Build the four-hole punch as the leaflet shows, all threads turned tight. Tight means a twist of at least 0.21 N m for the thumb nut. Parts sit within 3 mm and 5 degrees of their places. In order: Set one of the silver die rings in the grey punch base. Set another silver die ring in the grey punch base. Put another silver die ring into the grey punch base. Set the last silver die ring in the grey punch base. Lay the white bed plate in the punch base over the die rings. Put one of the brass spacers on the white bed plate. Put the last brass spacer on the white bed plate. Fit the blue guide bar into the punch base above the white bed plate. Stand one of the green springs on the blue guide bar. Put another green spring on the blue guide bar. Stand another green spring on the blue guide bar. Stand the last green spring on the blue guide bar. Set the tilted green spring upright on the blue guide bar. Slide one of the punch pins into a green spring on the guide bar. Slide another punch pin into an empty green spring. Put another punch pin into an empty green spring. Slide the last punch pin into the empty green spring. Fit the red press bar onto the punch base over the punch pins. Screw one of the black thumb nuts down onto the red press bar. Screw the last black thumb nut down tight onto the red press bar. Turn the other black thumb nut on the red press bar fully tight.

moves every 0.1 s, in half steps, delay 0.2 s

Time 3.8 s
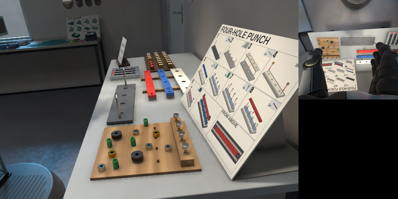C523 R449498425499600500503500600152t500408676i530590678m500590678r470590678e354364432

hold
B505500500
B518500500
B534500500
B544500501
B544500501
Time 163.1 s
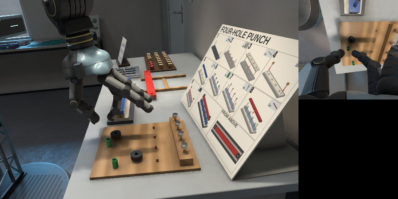C523 R464568377510600501599490498020t500477676i530622659m500521678r470625657e412396407

R498520501
R500508500
hold
R501500502
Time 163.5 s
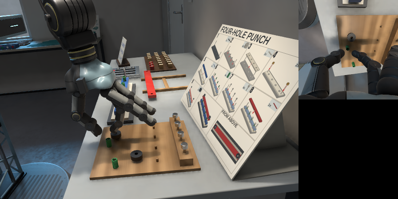C523 R465574374510599500599490497020t500477676i530622659m500521678r470625657e415401403

hold
hold
hold
hold
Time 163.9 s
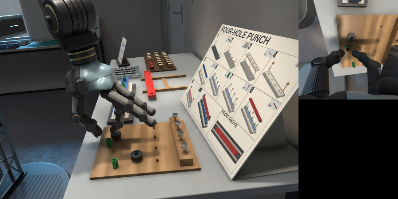C523 R465575375511599500599489497020t500477676i530622659m500521678r470625657e415402403

R501512502
R501524502
R503530501
R503528501
R500522500
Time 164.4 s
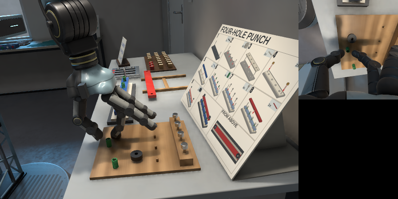C523 R465578375510599500599490497020t500477676i530622659m500521678r470625657e416403402

R500514500
R500506500
hold
Rt500502500i500502498m500498500
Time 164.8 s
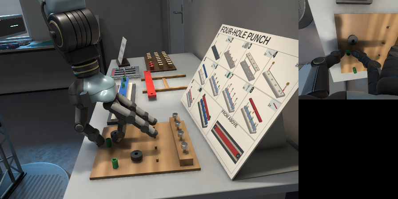C523 R466582375510599500599490497020t500477676i530622659m500521678r470625657e419407400

Rt500505500m500495500
Rt500505500m500495500
Rt500505500m500495500
Rt500505500m500495500
Rt500501499m500498499
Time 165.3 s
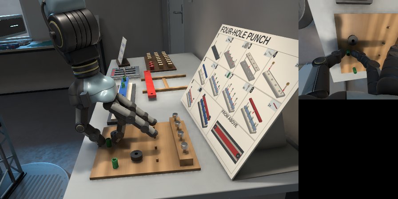C523 R466582375511599500599490497012t500481676i530621660m500517678r470625657e418407400

Rt500503498i500501499m500493497r500497503
Rt500505498i500497503m500490496r500493506
Ri500493506m500491497r500493506
Rt500506498i500492506r500492506
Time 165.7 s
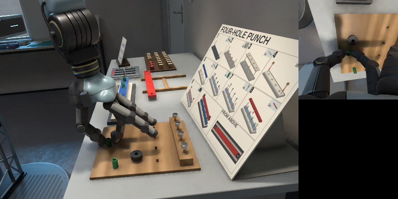C523 R466582375511599500599489497010t500482676i530621660m500515678r470624657e418407400

Ri500492506r500492506
Ri500493505m500492497r500492506
Ri500494504r500492505
Rr500492505
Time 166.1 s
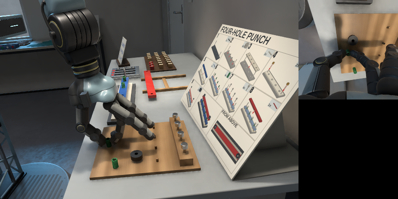C523 R466582375511599500599489497009t500482676i530613667m500515678r470615665e418407400

R500494500i500497502r500492505
R500488500i500497502r500492505
R500486500r500492504
R500484500
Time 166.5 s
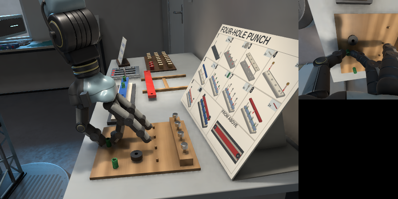C523 R466581375511599500599489497009t500482676i530607671m500515678r470604672e418406401

R500478500
R498474501i500500499r500497501
R500478500
R500486500i500499500
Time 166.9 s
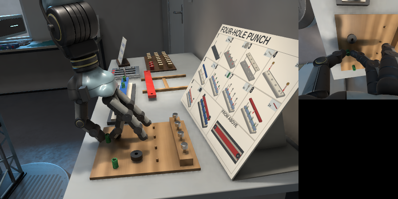C523 R466578375511599500599489497009t500482676i530605672m500515678r470597675e417404402

Ri500495503
Ri500493503
hold
hold
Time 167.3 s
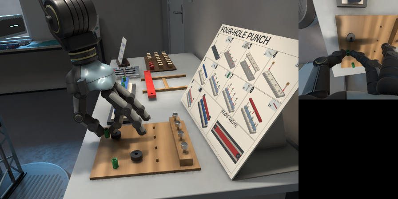C523 R466575375511599500599489497009t500482676i530602674m500515678r470595676e415402403

R501486502i500497501
R499470504
R500450517502500499500e483464531
R501434534504500501500e475452538
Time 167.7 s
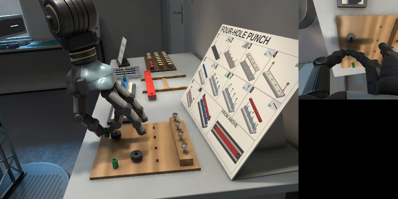C523 R466573375511599500599489498009t500482676i530596675m500515678r470595676e414399404

R505430558509500501500e468448536
R505436576513500500500e466454531
R505452589517500500500e471464525
R508466597519500500500
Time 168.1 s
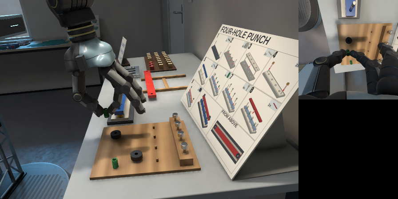C523 R466561382511599503599489497009t500482676i530595676m500515678r470595676e410391410

R507488599517500500500
R507506595517500500500
R506522585517500500500
R506528566513500500500
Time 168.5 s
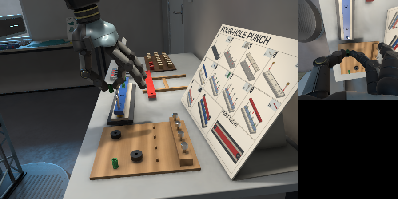C523 R467554405511598516599490496009t500482676i530595676m500515678r470595676e405386415

R504534537508500499500
R501538515
R501532502
R500520500
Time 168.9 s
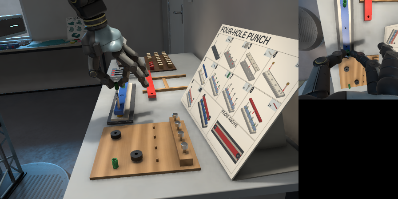C523 R468559417510597523599490495009t500482676i530595676m500515678r470595676e408389413

R500508500
hold
hold
hold
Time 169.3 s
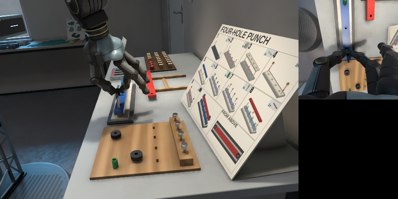C523 R468564418511597524599490495009t500482676i530595676m500515678r470595676e411393410

hold
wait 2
R501512502502500499500
R501524502504500501500
R500530500505500502500
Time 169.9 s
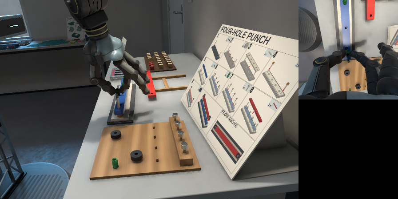C523 R468564417511597524599490495009t500482676i530595676m500515678r470595676e410393410

R500528500505500502500
R499524503
R500518500
R500512500
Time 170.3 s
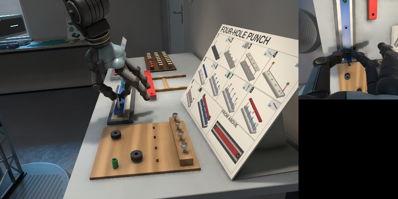C523 R468570418509596527600492495009t500482676i530595676m500515678r470595676e414399405

R500508500
R501504496
R501500496497500499500
R499500498492500501500
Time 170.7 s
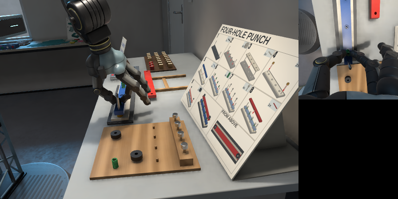C523 R468573418509596528600492494009t500482676i530595676m500515678r470595676e415400404

R499502504485500501500
R501502510479500501500
R501504508477500500500
R501504508477500501500
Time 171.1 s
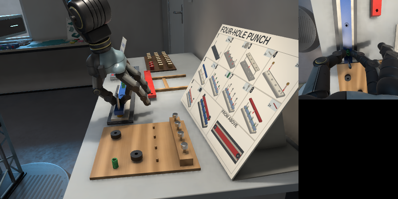C523 R468573418509597522600492495009t500482676i530595676m500515678r470595676e416399408

R500502506481500500500
R499502504487500500500
R499502503492500501500
hold
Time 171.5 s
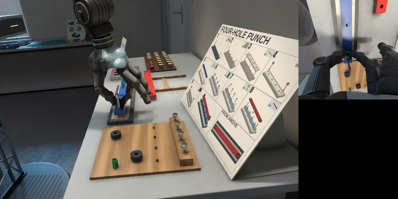C523 R468573419510599506599491496009t500483676i530595676m500515678r470595676e421397427

hold
hold
hold
hold
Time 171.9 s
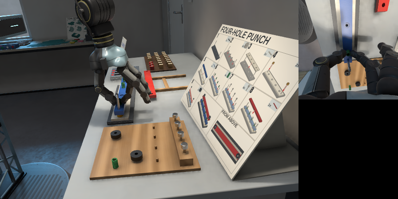C523 R468573419509600504600491496009t500483675i530595676m500515678r470595676e422396430

Rt500503499m500496498
Rt500499500m500499500
Rm500501500
Rt500499500
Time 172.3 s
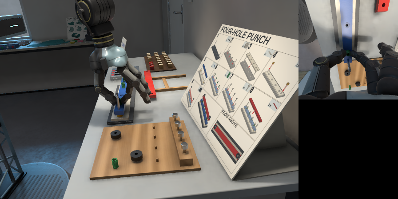C523 R468573419509600504600491496009t500483675i530595676m500515678r470595676e422396430

Rt500499500m500501500
Rt500498500m500501500
Rt500495500m500504500
Rt500496500
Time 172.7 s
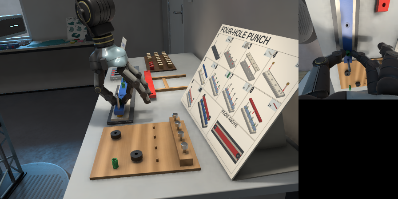C523 R468574419509600504600491496012t500481676i530595676m500517678r470595676e422397430

Ri500514493r500514493
Rt500499500i500517491m500502500r500520489
Ri500520488r500522486
Ri500517488r500515489
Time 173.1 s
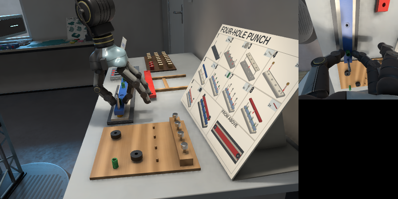C523 R468574419509600504600491496020t500477676i530597675m500520678r470598675e422397430

Ri500513490r500511492
hold
Ri500504497r500503497
R500492500i500502498r500501499
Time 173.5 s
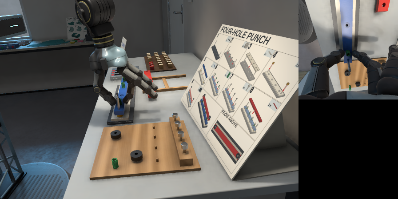C523 R468574419509600504600491496021t500477676i530620661m500521678r470621660e422397430

R500480500r500503497
R499458498
R501434491i500504496
R502426470498504501500i500505496
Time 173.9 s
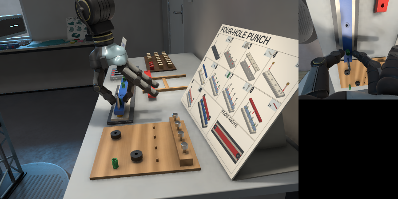C523 R468572419509600504600491496021t500477676i530622659m500521678r470622660e421395431

R504440437498510501500
R505468411500514500500
R506498394499516498500i500501499
R505516392497516499500
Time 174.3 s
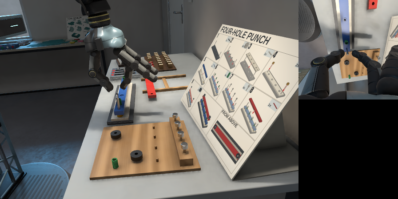C523 R469557410510600502599491492021t500477676i530624657m500521678r470622659e412387431

R508522394497516499500
R508524394497516499500
R505522391497518499500
R506522394498516501500
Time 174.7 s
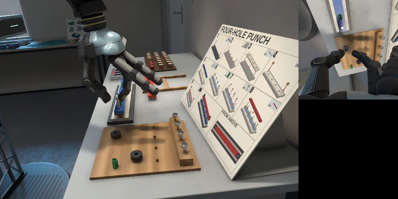C523 R471560387510599500597490480021t500477676i530625657m500521678r470622659e415393418

R505520399498516501500
R506522407496514499500
R504522418496512499500
R504528444497508499500
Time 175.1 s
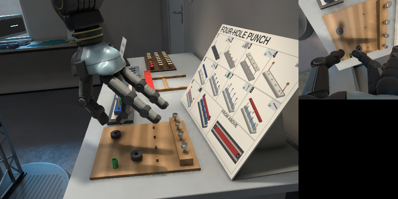C523 R472565367509600499595491470021t500477676i530625657m500521678r470622659e417399410

R503538472
R501536491500502500500
R500526500
R498512501
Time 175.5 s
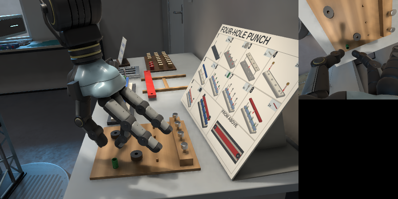C523 R473571354510599497593490464021t500477676i530625657m500521678r470622659e420407403

R498504501
hold
hold
hold
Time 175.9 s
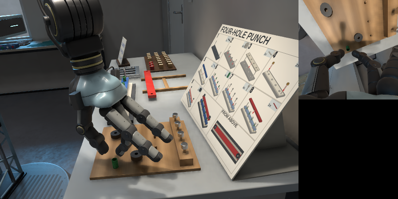C523 R473575354509600497592490463021t500477676i530625657m500521678r470622659e421409402

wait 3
R502512499
R502524499
R502530499
R502528499
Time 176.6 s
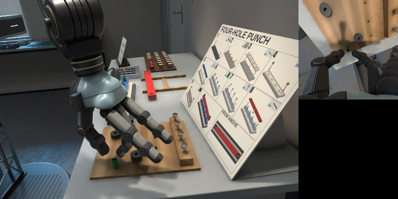C523 R473576354509600497592490463021t500477676i530625657m500521678r470622659e421410402

R500522500
R502514499
hold
hold
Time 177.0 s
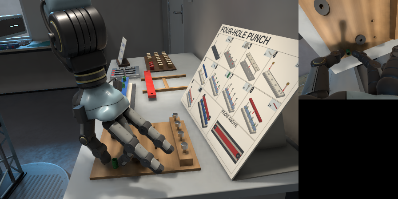C523 R473582353509600497592490463021t500477676i530625657m500521678r470622659e423414399

Rt500502500m500498500r500502498
Rt500505500m500494500
hold
Rt500505500m500494500r500503497
Rt500505500m500494500
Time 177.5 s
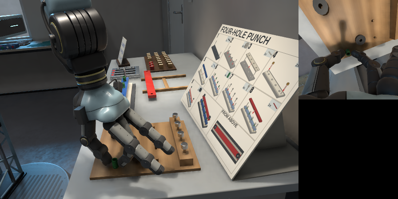C523 R473582353509600497592490463015t500480676i530625657m500518678r470621660e423415399

Rt500501500m500497499
Rt500503498i500497503m500493496r500502498
Rt500505497i500493506m500490495r500497503
Ri500493506m500491496r500493505
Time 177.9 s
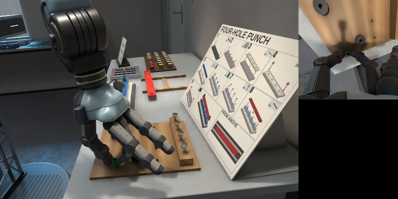C523 R473582353509599497592490463010t500482676i530624657m500515678r470620661e423415399

Rt500506498i500492506r500492506
Ri500492506r500492506
Ri500492506r500492505
Rt500506498i500492505
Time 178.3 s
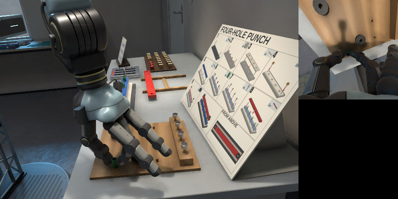C523 R473582353509600497592490463009t500482675i530616664m500514678r470613666e423415399

Ri500492505
R500496500i500493504r500494503
R500490500i500493504r500493504
R498486501
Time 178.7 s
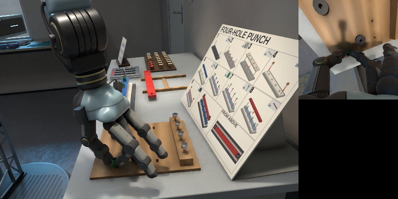C523 R473582353509600497592490463009t500482675i530606671m500514678r470606671e423415399

R500482500i500495502m500492497r500495503
R500476500
R500474500i500496501e497482516
R500478500i500496502
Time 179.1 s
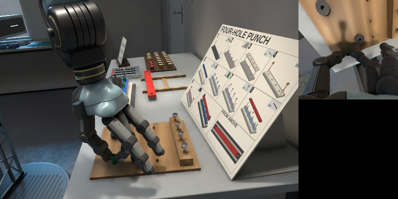C523 R473578353510599497592490463009t500482675i530598675m500514678r470598676e422412401

R500486500
hold
R500498500
hold
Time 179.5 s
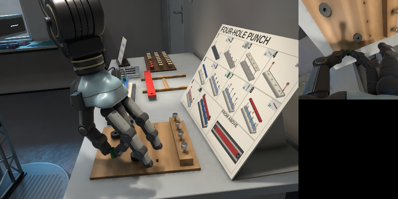C523 R473575353509599497592490463009t500482675i530595676m500514678r470597676e422410402

hold
R498486501
R498472505
R498452524
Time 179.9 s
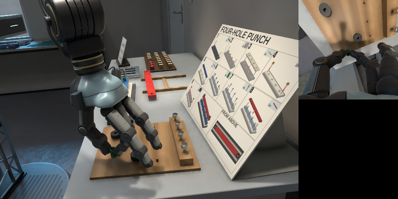C523 R473575353509600497592490463009t500482675i530595677m500514678r470597676e422409403

R497440547504498499500
R496444575506498498500
R492456594508498497500
R493464604509496497500
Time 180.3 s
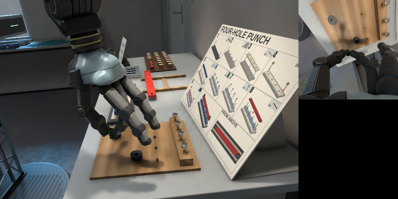C523 R473564360510599498593490464009t500482675i530595677m500514678r470597676e418402407

R493466604509496497500
R492472604509496497500
R493478608510496499500
R494484610510496499500
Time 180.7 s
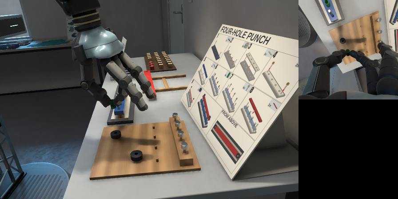C523 R471555386514599505593489466009t500482675i530595677m500514678r470597676e410389417

R493490608510496499500
R492498606509498497500e491486524
R493506608509498497500
R493510608509496497500
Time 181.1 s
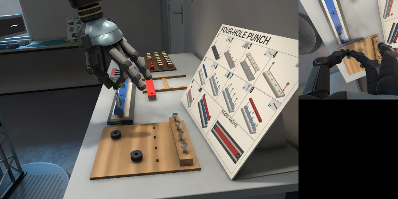C523 R469553406515598511594490467009t500482675i530595677m500514678r470597676e407385422

R493512602510496499500
R493516589510498499500
R496520573508498497500
R497530546
